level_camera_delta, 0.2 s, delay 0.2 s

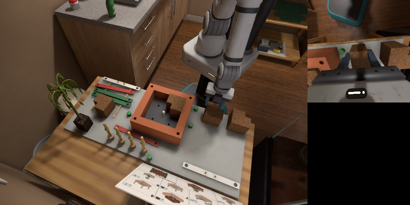R 277 708 482, 0 100 0, 93 0 -38, 55. Camera 797, -1 82 57, 100 1 0

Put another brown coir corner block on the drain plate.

R484446500500500500490
